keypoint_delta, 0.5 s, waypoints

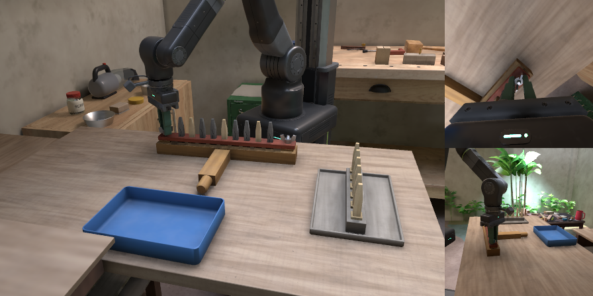R -181 401 1025, 0 100 0, -52 0 85, 17. Base. Camera 469, -2 41 91, 100 4 0

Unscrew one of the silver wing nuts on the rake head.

R500500500510501484491501517 B500500500
